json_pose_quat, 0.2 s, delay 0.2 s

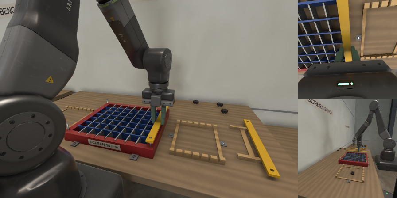R 400 -160 73, 0 0 -100, 2 -100 0, 24. Base. Camera -61 -279 345, 88 30 -36, 31 -95 -2
{"arm": {"position": [0.400, -0.160, 0.073], "rotation": [0.001, -1.000, -0.008, 0.001], "gripper": 0.024}, "base": [0.000, 0.000, 0.000]}

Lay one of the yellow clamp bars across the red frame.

{"arm": {"position": [0.400, -0.159, 0.057], "rotation": [0.001, -1.000, -0.008, -0.001], "gripper": 0.000}}
